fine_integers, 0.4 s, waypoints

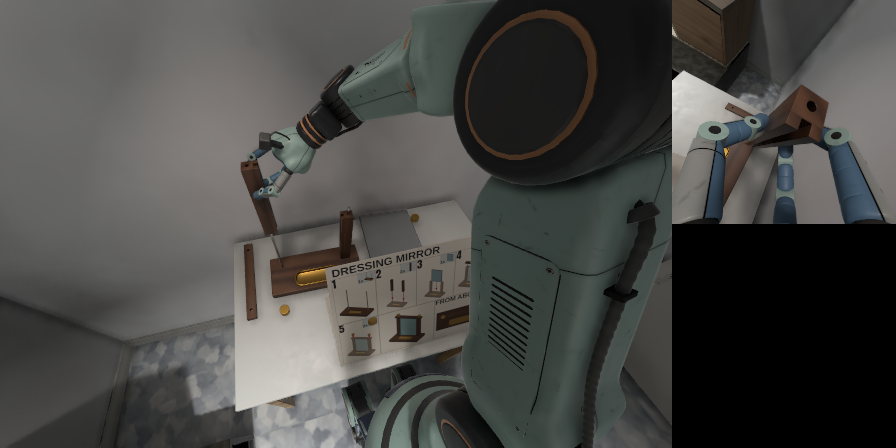R 472 229 376, 5 76 -64, 100 -4 3, 17, tips 0 -27 146, 6 8 142, -9 8 143. Base. Camera 44 188 758, 58 -18 -80, -30 -96 0
47150,22927,37560,-17381,-16930,-8360,1689,0,-2706,14584,642,835,14165,-890,765,14281,0,0,0

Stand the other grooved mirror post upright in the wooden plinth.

47134,22996,24268,-17392,-16931,-8355,208,0,469,12798,388,-1332,13301,-693,-1252,13567,2,0,0
